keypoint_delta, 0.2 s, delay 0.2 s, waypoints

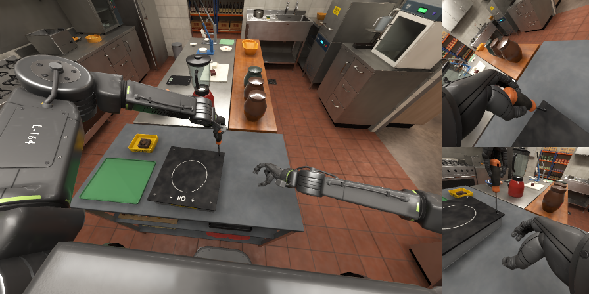R 153 550 274, -52 85 -5, -11 -1 99, 44, tips 13 11 105, 20 68 105, 6 68 105, -8 34 55, -18 33 50. L -9 465 441, -1 100 -3, -45 -3 -89, 26, tips 13 -19 104, 20 -57 105, 6 -58 105, -9 -36 47, -18 -35 43. Base. Head 6 52. Camera 722, 0 78 62, 100 0 0

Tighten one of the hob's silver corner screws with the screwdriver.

R501500500500500495499501504t499500500i500500500r500500499l500500500 L500497500542502521466499490t501480494i498510497m500509497r500500500l501501501 B500499500
